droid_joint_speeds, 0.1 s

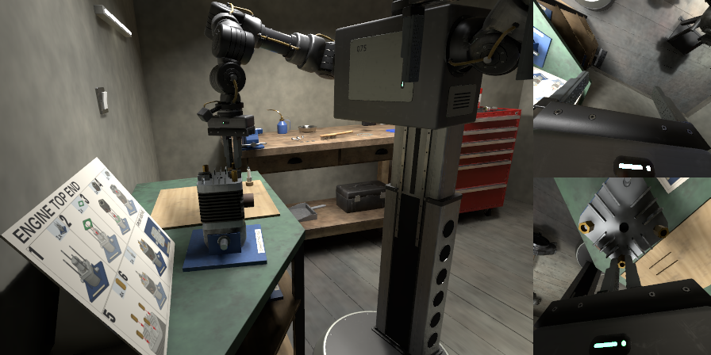R joints 109 14 -115 99 -67 15 -42, 523 -118 225, 0 0 -100, 59 -81 0, 12. L joints -31 140 36 101 -74 39 136, 485 407 427, 0 0 -100, 0 100 0, 110. Torso joints 853. Base. Camera 848 605 425, -48 -83 -30, -86 51 -4

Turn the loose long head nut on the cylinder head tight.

[-0.12, 0.04, 0.21, -0.02, -0.20, -0.09, 1.84, 1.00, -0.01, 0.01, 0.00, -0.01, 0.00, 0.00, 0.00, 0.00, -0.001, 0.000, 0.000, 0.00]
